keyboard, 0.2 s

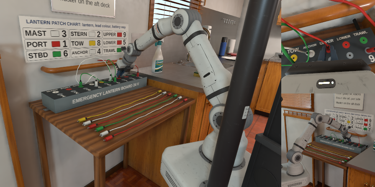R -120 292 1173, -40 77 49, 77 0 64, 13. Base. Camera 392, 2 33 94, 100 -6 0

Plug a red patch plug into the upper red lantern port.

> f5 x7
